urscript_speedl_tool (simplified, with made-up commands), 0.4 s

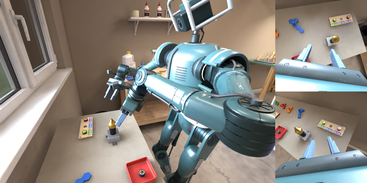R -175 362 729, -40 68 -61, -83 0 55, 42. L -71 328 466, -48 87 10, 18 -1 98, 62. Base. Camera 526, 0 41 91, 100 1 0

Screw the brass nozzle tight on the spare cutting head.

halt
